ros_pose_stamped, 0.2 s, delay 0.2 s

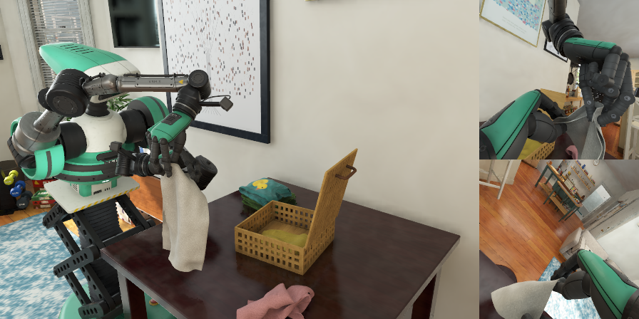R 586 -102 1054, -10 -11 -99, 10 -99 10, 0, tips 13 38 126, 24 49 125, 5 52 126, -10 43 56, -22 42 51. L 586 -32 1013, 91 -10 -40, -33 -75 -57, 0, tips 15 -37 125, 24 -52 126, 6 -53 126, -10 -40 66, -21 -39 60. Camera 1264 -603 1352, -63 71 -32, 75 66 -3
right_pose: {position: {x: 0.5855, y: -0.1019, z: 1.0544}, orientation: {x: 0.996, y: 0.047, z: -0.054, w: 0.055}}
right_gripper: {position: 0.0000}
right_thumb: {thumb_x: 0.0129, thumb_y: 0.0378, thumb_z: 0.1256}
right_index: {index_x: 0.0236, index_y: 0.0492, index_z: 0.1253}
right_middle: {middle_x: 0.0051, middle_y: 0.0523, middle_z: 0.1264}
right_ring: {ring_x: -0.0100, ring_y: 0.0429, ring_z: 0.0560}
right_little: {little_x: -0.0219, little_y: 0.0421, little_z: 0.0509}
left_pose: {position: {x: 0.5864, y: -0.0315, z: 1.0127}, orientation: {x: -0.775, y: 0.318, z: -0.525, w: 0.151}}
left_gripper: {position: 0.0002}
left_thumb: {thumb_x: 0.0150, thumb_y: -0.0370, thumb_z: 0.1247}
left_index: {index_x: 0.0243, index_y: -0.0518, index_z: 0.1260}
left_middle: {middle_x: 0.0062, middle_y: -0.0526, middle_z: 0.1257}
left_ring: {ring_x: -0.0098, ring_y: -0.0400, ring_z: 0.0662}
left_little: {little_x: -0.0214, little_y: -0.0389, little_z: 0.0600}

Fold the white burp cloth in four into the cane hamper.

right_pose: {position: {x: 0.5855, y: -0.1019, z: 1.0545}, orientation: {x: 0.996, y: 0.047, z: -0.054, w: 0.054}}
right_thumb: {thumb_x: 0.0173, thumb_y: 0.0613, thumb_z: 0.1171}
right_index: {index_x: 0.0209, index_y: 0.0401, index_z: 0.1218}
right_middle: {middle_x: 0.0050, middle_y: 0.0413, middle_z: 0.1208}
right_ring: {ring_x: -0.0103, ring_y: 0.0424, ring_z: 0.0560}
right_little: {little_x: -0.0214, little_y: 0.0417, little_z: 0.0509}
left_pose: {position: {x: 0.5864, y: -0.0314, z: 1.0128}, orientation: {x: -0.775, y: 0.318, z: -0.525, w: 0.151}}
left_gripper: {position: 0.0000}
left_thumb: {thumb_x: 0.0159, thumb_y: -0.0475, thumb_z: 0.1227}
left_index: {index_x: 0.0233, index_y: -0.0450, index_z: 0.1237}
left_middle: {middle_x: 0.0064, middle_y: -0.0455, middle_z: 0.1237}
left_ring: {ring_x: -0.0099, ring_y: -0.0400, ring_z: 0.0655}
left_little: {little_x: -0.0214, little_y: -0.0389, little_z: 0.0590}
